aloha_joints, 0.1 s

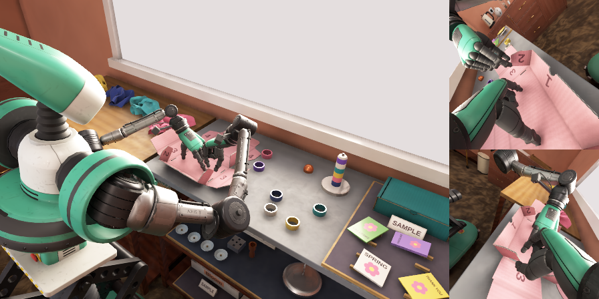R joints 61 28 -39 83 84 -93 -46, 518 -87 871, -15 1 -99, 4 100 0, 11, tips 17 29 124, 17 64 125, 6 44 67, -10 41 59, -22 42 53. L joints 54 19 -37 82 69 -84 -58, 547 33 813, 9 -2 -100, 4 100 -2, 73, tips 15 15 122, 15 -103 124, 7 -44 74, -10 -41 66, -22 -39 59. Torso joints 200. Base. Camera -201 -716 1590, 65 52 -56, 63 -78 0
[0.938, 0.327, -0.642, 1.426, 1.201, -1.459, -1.007, 0.76, 0.015, 0.015, 0.122, 0.015, -0.103, 0.124, 0.007, -0.044, 0.074, -0.010, -0.041, 0.066, -0.022, -0.039, 0.059, 1.061, 0.483, -0.675, 1.457, 1.468, -1.622, -0.796, 0.11, 0.017, 0.029, 0.124, 0.017, 0.064, 0.125, 0.006, 0.044, 0.067, -0.010, 0.041, 0.059, -0.022, 0.042, 0.053, 0.200, 0.000, 0.000, 0.000]

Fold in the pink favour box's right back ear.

[0.927, 0.324, -0.647, 1.398, 1.203, -1.450, -1.034, 0.60, 0.015, 0.007, 0.124, 0.018, -0.091, 0.127, 0.007, -0.044, 0.073, -0.010, -0.041, 0.066, -0.022, -0.039, 0.059, 1.079, 0.507, -0.659, 1.537, 1.424, -1.584, -0.803, 0.19, 0.015, 0.025, 0.125, 0.015, 0.070, 0.125, 0.006, 0.043, 0.072, -0.010, 0.040, 0.062, -0.021, 0.040, 0.058, 0.200, 0.000, 0.000, 0.000]
